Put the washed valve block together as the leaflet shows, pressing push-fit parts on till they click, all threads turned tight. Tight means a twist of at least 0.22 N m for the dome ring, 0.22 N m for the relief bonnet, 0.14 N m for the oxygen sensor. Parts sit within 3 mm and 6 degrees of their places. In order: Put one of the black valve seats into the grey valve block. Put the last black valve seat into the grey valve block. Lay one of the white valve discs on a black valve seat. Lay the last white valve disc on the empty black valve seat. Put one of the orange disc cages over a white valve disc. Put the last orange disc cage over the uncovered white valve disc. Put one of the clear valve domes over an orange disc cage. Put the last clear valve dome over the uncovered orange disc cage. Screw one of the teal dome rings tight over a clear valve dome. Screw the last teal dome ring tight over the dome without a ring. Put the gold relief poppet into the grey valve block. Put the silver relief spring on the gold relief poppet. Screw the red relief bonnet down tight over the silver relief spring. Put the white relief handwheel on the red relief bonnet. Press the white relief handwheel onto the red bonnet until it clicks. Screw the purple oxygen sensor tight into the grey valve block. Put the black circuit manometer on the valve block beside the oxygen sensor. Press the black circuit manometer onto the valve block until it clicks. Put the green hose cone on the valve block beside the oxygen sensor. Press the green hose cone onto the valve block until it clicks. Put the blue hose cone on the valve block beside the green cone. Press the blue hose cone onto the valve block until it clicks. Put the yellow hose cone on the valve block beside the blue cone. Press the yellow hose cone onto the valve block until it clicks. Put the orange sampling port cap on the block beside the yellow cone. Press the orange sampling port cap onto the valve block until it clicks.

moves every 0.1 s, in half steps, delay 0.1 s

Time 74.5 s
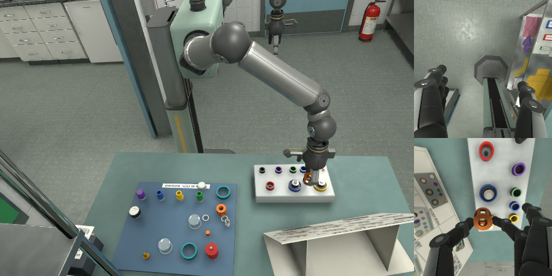C545 R565701390500600500507500600030t500475645i523577645m500523646r477586642e502585417 L563677570499600500485500401126t500576645i523426647m500426647r477426647e553585641

R554502516
R529508510e528524502
R509514505e510524493
R499510503499500498500e506516493
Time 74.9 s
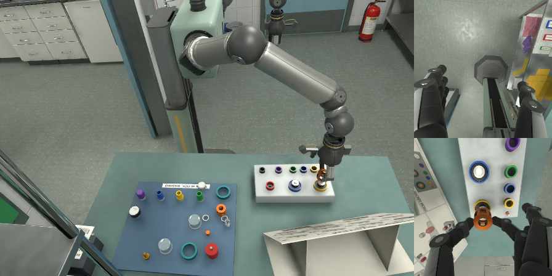C545 R575702392500600501507499600030t500475645i523577645m500523646r477586642e512588420 L563677571499600500485500401126t500576645i523426647m500426647r477426647e553585641

hold
hold
hold
hold
hold
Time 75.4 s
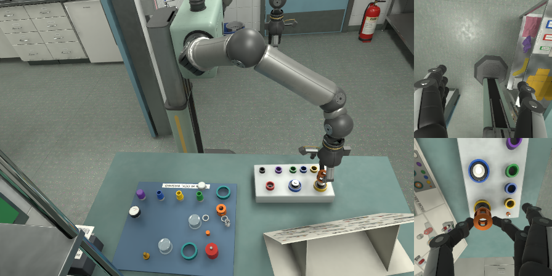C545 R575704392500600501507499600030t500475645i523577645m500523646r477586642e512590419 L563677570499600500485500401126t500576645i523426647m500426647r477426647e553585641

hold
R498498501499500498500
R500500500499500494500
R501504502498500492500
R499506503
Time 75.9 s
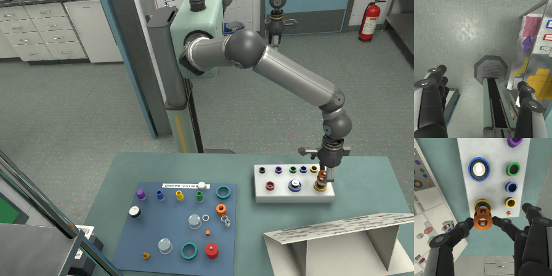C545 R575704392503600500507500600030t500475645i523577645m500523646r477586642e511590418 L563677570499600500485500401126t500576645i523426647m500426647r477426647e553585641

R498508501
R498508501
R499508503
R499508503
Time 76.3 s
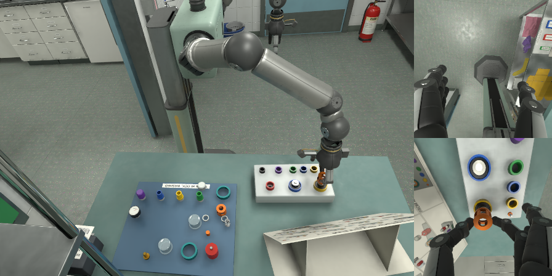C545 R576706392504600500507500600030t500475645i523577645m500523646r477586642e510591417 L563677570499600500485500401126t500576645i523426647m500426647r477426647e553585641

R497508504
R497508504
R498506501
R498506501
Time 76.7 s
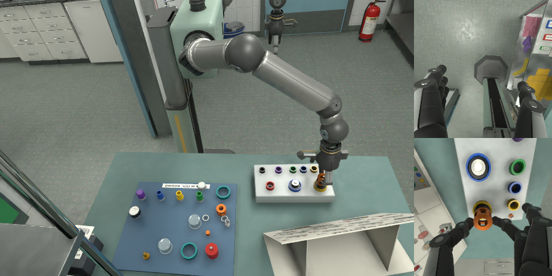C545 R575709392504600500507500600030t500475645i523577645m500523646r477586642e511593417 L563677570499600500485500401126t500576645i523426647m500426647r477426647e553585641

R498508501
R496510502
R496508502
R497508504
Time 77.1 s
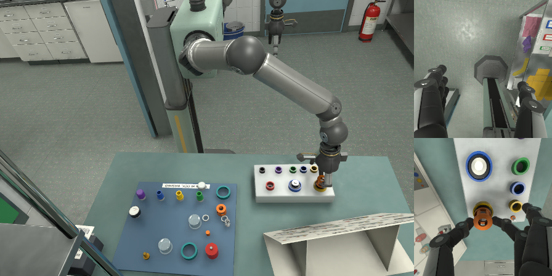C545 R575711392504600500507500600030t500475645i523577645m500523646r477586642e512594416 L563677570499600500485500401126t500576645i523426647m500426647r477426647e553585641

R499506503
R498506501
R496506502
hold
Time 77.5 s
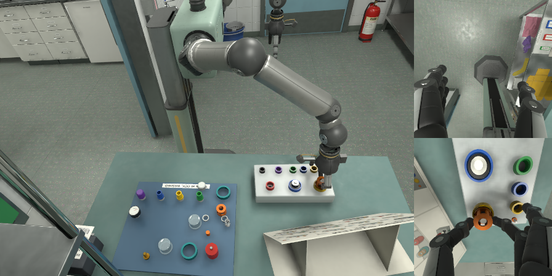C545 R575713392504600500507500600030t500475645i523577645m500523646r477586642e512595416 L563677570499600500485500401126t500576645i523426647m500426647r477426647e553585641

R498498501
R499498503
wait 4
Rm500488497
Rt500504499m500494499r500501499
Rt500499500m500499500r500501500
Rm500501500
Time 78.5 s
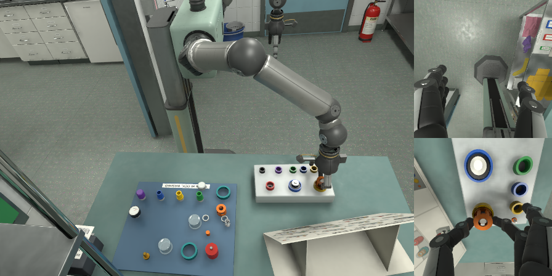C545 R575713392504600500507500600031t500475645i523577645m500523646r477586642e512595416 L563677570499600500485500401126t500576645i523426647m500426647r477426647e553585641

Rt500499500r500501499
Rt500499500m500501500
Rt500498500i500503499m500501500r500501499
Rt500494500i500506497m500505500r500503499
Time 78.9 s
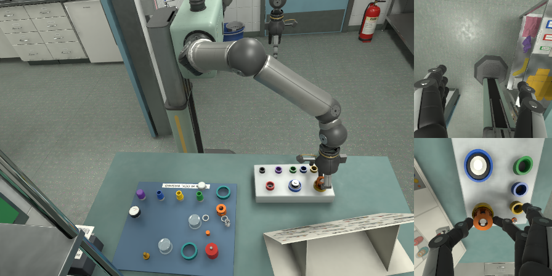C545 R575713392504600500507500600034t500473645i523577645m500525647r477586642e512595416 L563677570499600500485500401126t500576645i523426647m500426647r477426647e553585641

Ri500512494m500505500r500510494
Rt500496500i500514492r500512491
Ri500516490r500511492
Ri500513491r500508494
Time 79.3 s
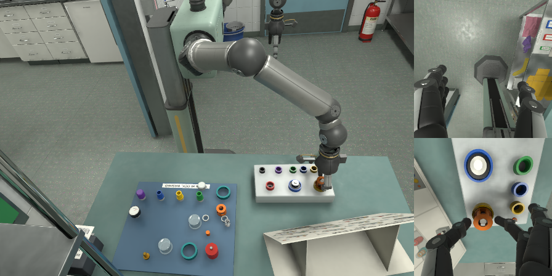C545 R575713392504600500507500600043t500469645i523588639m500530647r477594636e512595416 L563677570499600500485500401126t500576645i523426647m500426647r477426647e553585641

Rr500505496
R494488501t500498500i500505496m500502500
R489472501
R471462499500504500500t500498500m500502500r500501499
